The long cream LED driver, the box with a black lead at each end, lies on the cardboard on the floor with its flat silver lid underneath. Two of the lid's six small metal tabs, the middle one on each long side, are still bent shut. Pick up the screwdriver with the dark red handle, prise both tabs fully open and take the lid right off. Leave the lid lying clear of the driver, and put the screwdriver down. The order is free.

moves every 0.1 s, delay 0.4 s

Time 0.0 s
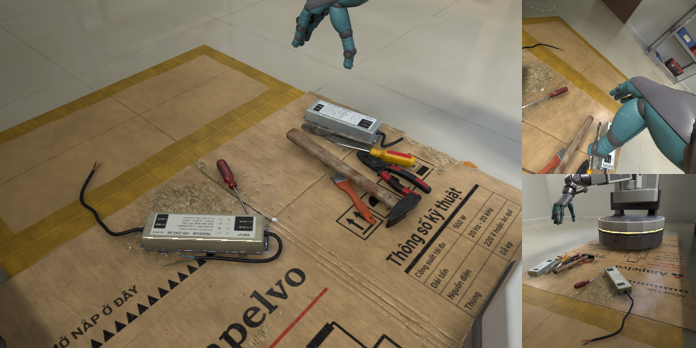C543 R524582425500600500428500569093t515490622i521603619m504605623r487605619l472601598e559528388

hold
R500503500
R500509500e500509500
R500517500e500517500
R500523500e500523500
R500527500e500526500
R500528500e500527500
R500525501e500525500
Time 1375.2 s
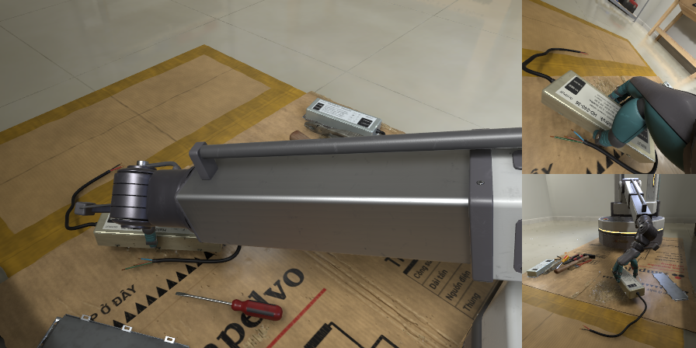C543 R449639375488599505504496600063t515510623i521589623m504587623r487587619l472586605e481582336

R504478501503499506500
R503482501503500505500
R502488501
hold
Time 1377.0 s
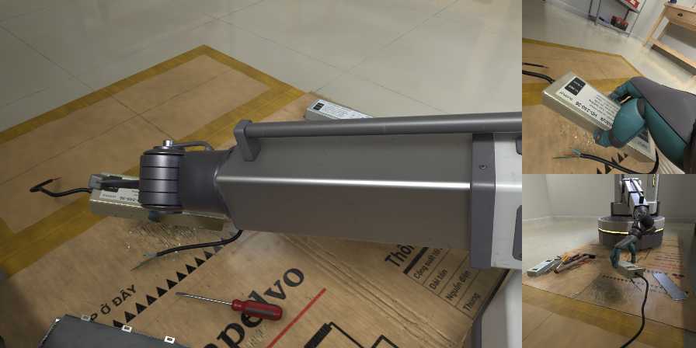C543 R453626377473595513505488599063t515510623i521589623m504587623r487588619l472587605e492575334

R519501503499503498500
R515501503499502499500t504547482i500478500m500485497r501492500
R508499501
R503497500
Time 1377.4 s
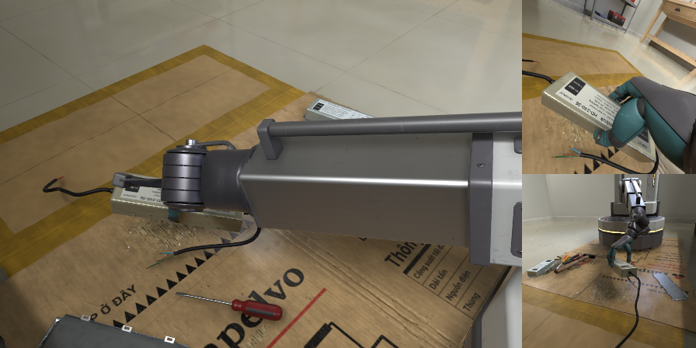C543 R461628378475596513508489599063t515510623i521589623m504587623r487588619l472587605e498576335

hold
hold
hold
hold
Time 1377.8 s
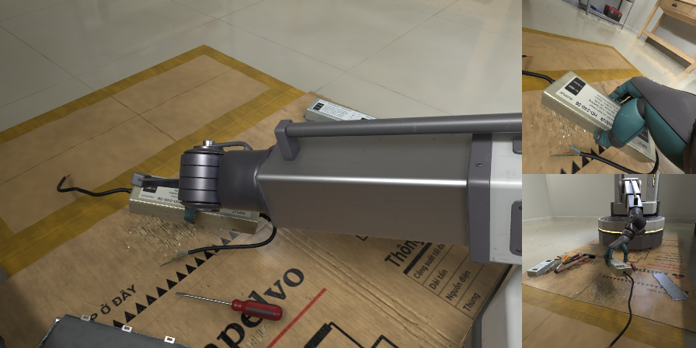C543 R467629379476596512510490599063t515510623i521589623m503587623r487587619l472587605e501576336

R501502500498500498500
R502509500497500496500
R502514501497500495500
R502514501498500494500
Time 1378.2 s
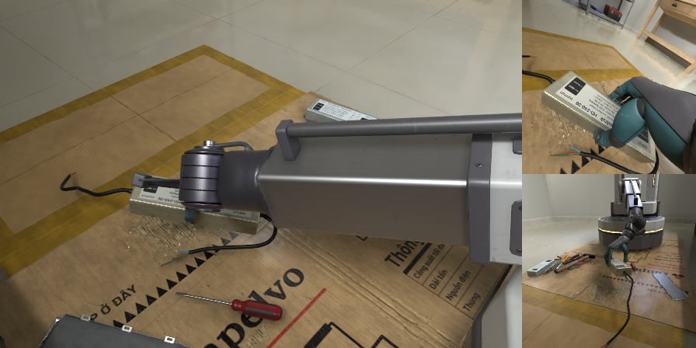C543 R467629379476596512510490599063t515510623i521589623m503587623r487587619l472587605e501576336

R502514500497500494500
R502514499497500495500
R502514500497500495500
R502513501497500494500
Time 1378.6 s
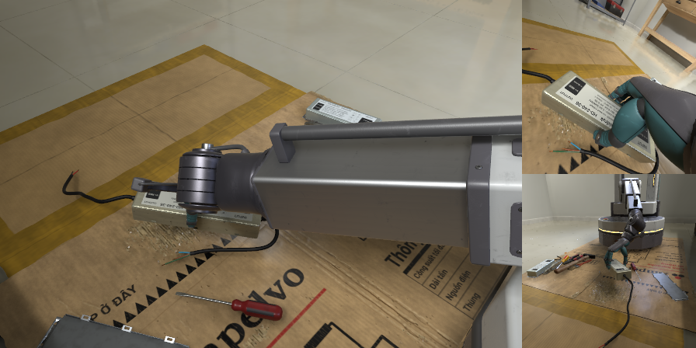C543 R467635379482598509509493599063t515510623i521589623m503587623r487587619l472587605e499580338

R501512501497500495500
R501510500498500496500
hold
R501499500
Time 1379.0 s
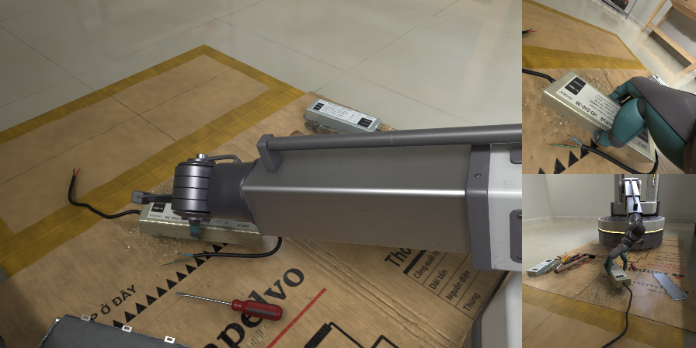C543 R468642379489599504509497600063t515510623i521589623m503587623r487587619l472587605e496585340

R500496500
hold
hold
hold
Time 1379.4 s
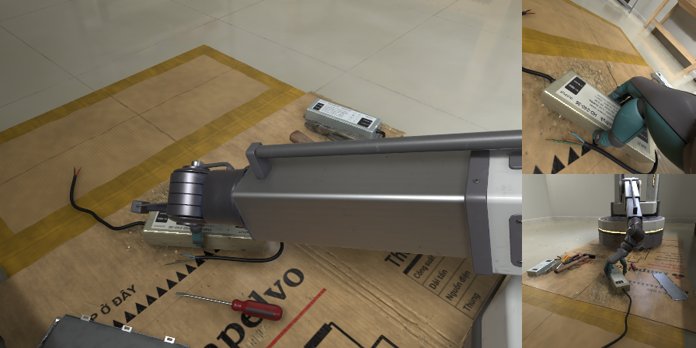C543 R469647379494600502509499600063t516510623i521589623m504587623r487587619l472586605e494588340

R505495500499501499500
R510494499499502499500
R513494499500503500500
R514494499500504500500
R513495500500504500500
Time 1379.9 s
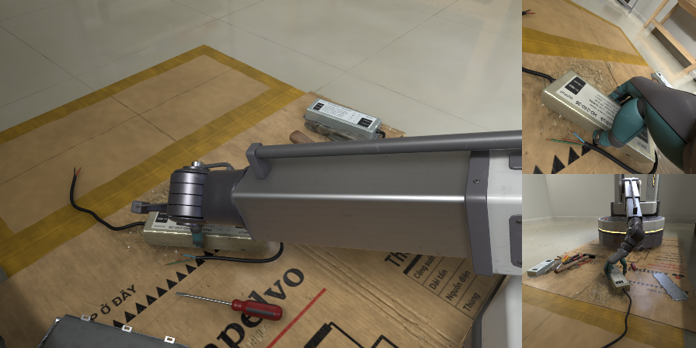C543 R469647379494600502509499600063t516511623i521589623m504587623r487587619l472586605e495588340

R511494500500503500500
R506495500
hold
hold
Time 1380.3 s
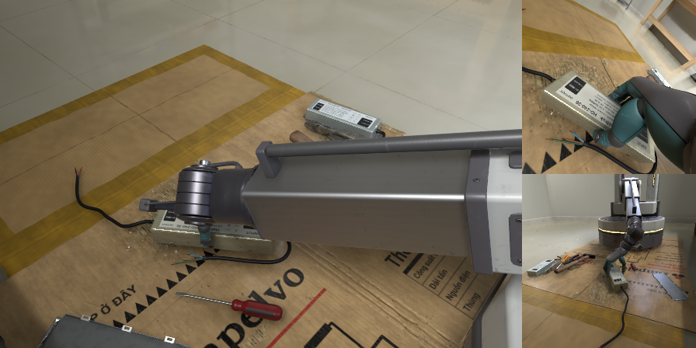C543 R474646378494600502514499599063t516511623i521589623m504587623r487587620l473586605e499587340

hold
R495498500500499499500
R489499501500497499500t501547482i499478500m501485498l499498501
R485500501500496500500
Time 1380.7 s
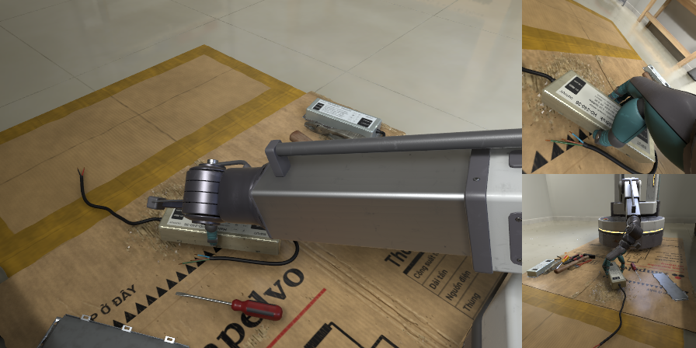C543 R476645378494600502515499599063t516511623i521589623m504587623r487587619l473586605e500586340

R486500501500496501500
R489501501500497500500
R492503501500498500500
R495504500
R498503500
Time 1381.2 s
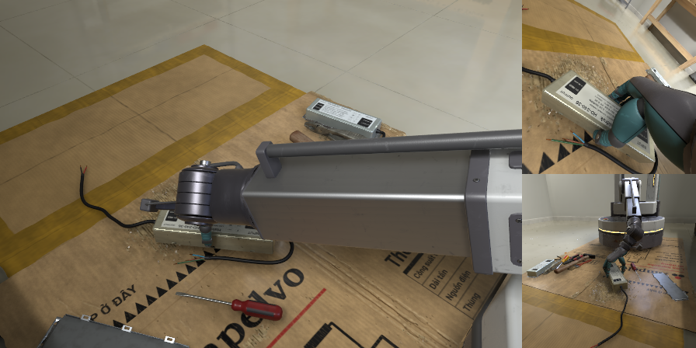C543 R472647378495600502511499599063t515511623i521589623m504587623r487588620l472586605e496588340

R500500500
hold
hold
R500502500t501537490i500484501m500488499r501494500l501498500
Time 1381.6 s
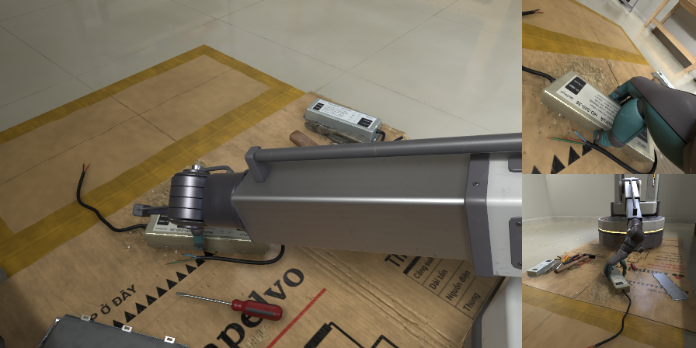C543 R469649379495600502509499600063t515511623i521589623m504587623r487588620l472586605e494590341

Rt500513499i500495501m500496500r500498500l500499500
Rt500499500i500501500m500501500r500501500l499500500
Rl500501500
Ri500501500m500501500r500501500
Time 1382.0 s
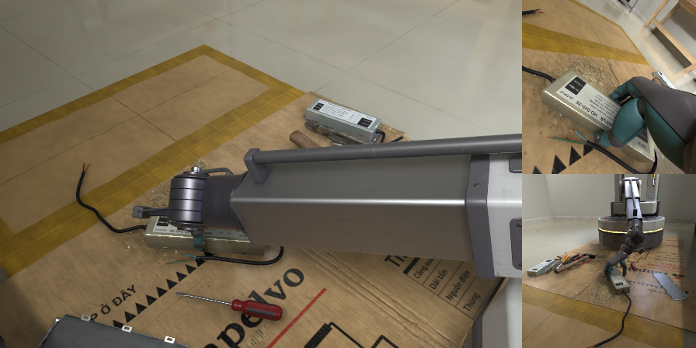C543 R469649379495600502509498600063t515511623i521589623m504587623r487588620l472586605e494591341

Rt500501500i500501500m500501500r500502500l500502500
Rt500499500i500503500m500503500r500503500l500503499
Rt500493500i500506499m500506500r500507500l500505498
Rt500488499i500509498m500509500r500508500l500507497
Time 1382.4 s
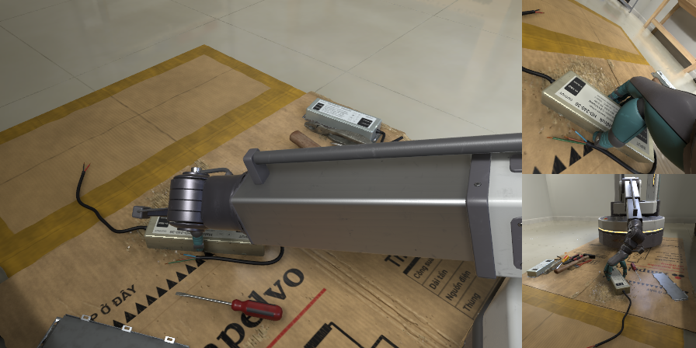C543 R469649379495600502509498600068t515507623i521591622m504589623r487589620l472587605e494591341

Rt500491499m500508499r500507500l500507497
Ri500503499r500505500
Ri500499501m500501500r500501500l500502499
Ri500497501m500499500
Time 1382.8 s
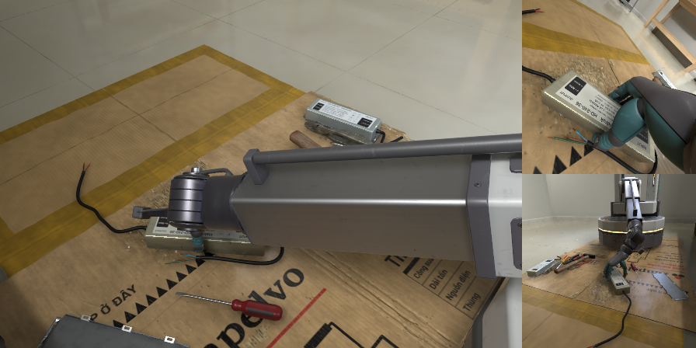C543 R469650379495600502509499600079t515502623i521597621m504595623r487595620l472592603e494591341

Rt500501500
hold
hold
hold
hold
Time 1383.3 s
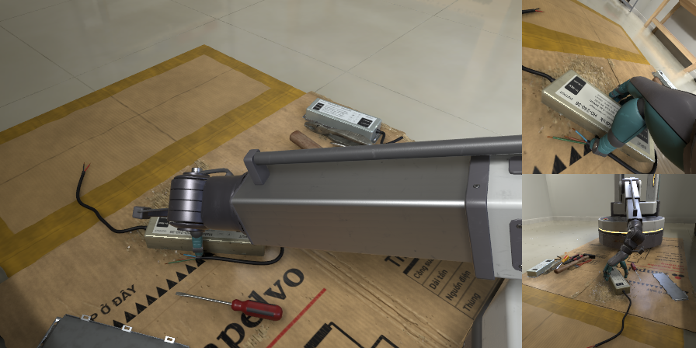C543 R469650379495600502509499600086t515497622i521598621m504598623r487598620l472597601e494591341

hold
R500501500
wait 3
R500490500
R500480500
R501471500
R502467501500499500500
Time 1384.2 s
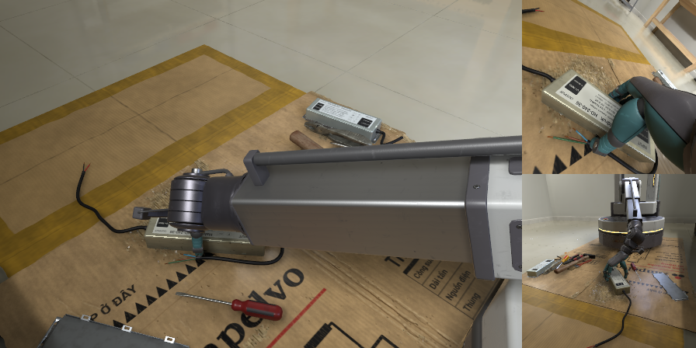C543 R469650379495600502509499600085t515498622i521597621m504598623r487598620l472597601e494591341

R505463503500498500500
R510461504500496500500
R519460508500493500500
R529461512500489499500
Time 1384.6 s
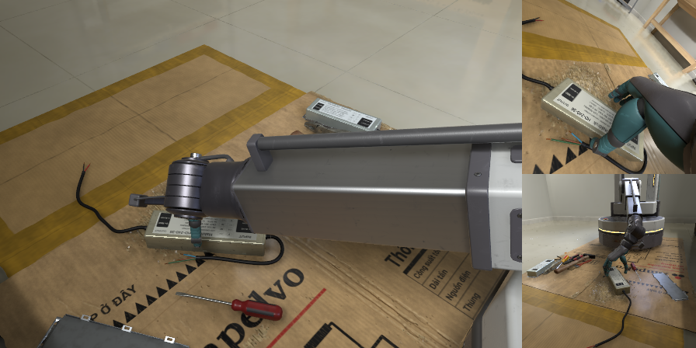C543 R469639379495600502508499600085t515498622i521597621m504598623r487598620l472597601e495581340

R535461514500486499500
R538462515500485499500
R539463516500485499500
R539463516500485499500
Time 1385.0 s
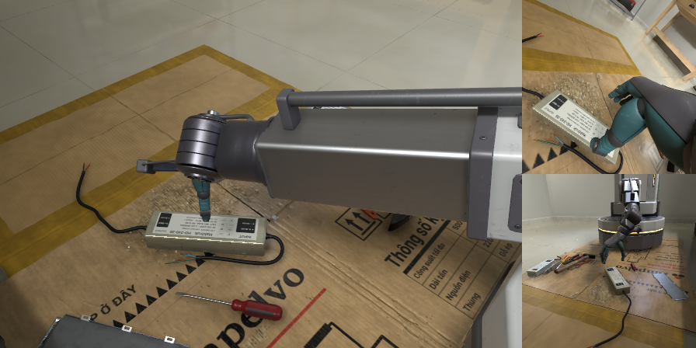C543 R477623382495600501498499600085t515498622i521597621m504598623r487598620l472597601e505567343

R540463516500485498500
R540463516500485498500
R539462516500485499500
R538463516500485499500
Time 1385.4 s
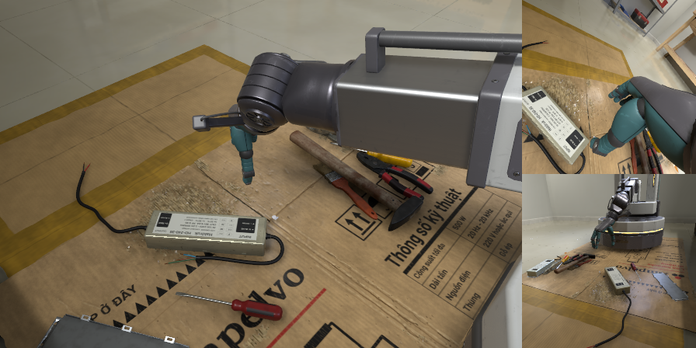C543 R493607388496600500477499597085t515498622i521597621m504598623r487598620l472597601e525553348

R537465515501486499500
R533469513501487498500
R525477510500490499500
R517484507500494499500
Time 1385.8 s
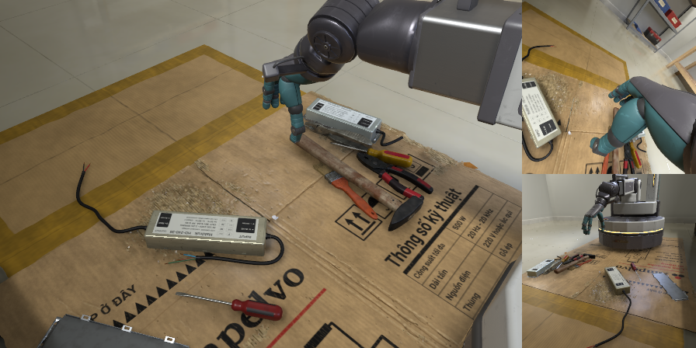C543 R509591394498600499456500590085t515498622i521597621m504598623r487598620l472597601e544540354

R511490505500496499500
R507494503500497499500
R504497502
hold
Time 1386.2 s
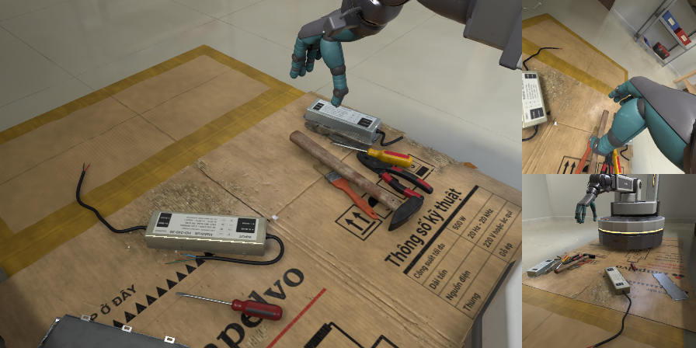C543 R520581398499600500443500582085t515498622i521597621m504598623r487598620l472597601e556531359

hold
hold
hold
hold
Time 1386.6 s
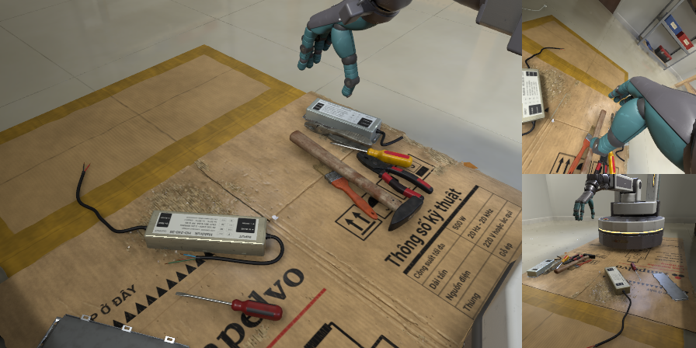C543 R522579399500600500441500581085t515498622i521597621m504598623r487598620l472597601e558529360

hold
hold
hold
hold
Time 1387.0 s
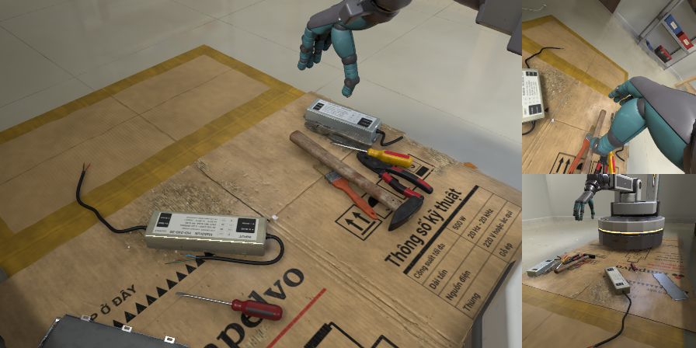C543 R522579399500600500441500581085t515498622i521597621m504598623r487598620l472597601e558529360

hold
hold
hold
hold
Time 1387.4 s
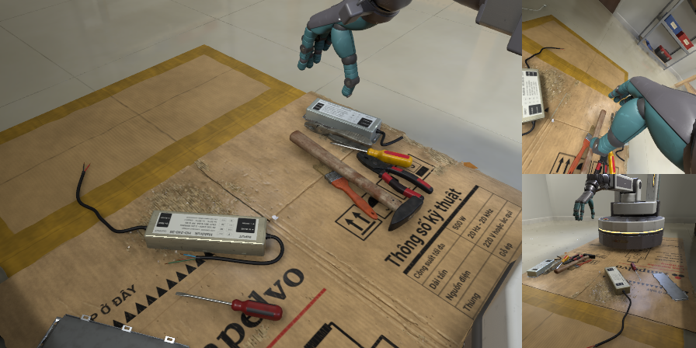C543 R522579399500600500441500581085t515498622i521597621m504598623r487598620l472597601e558529360

done
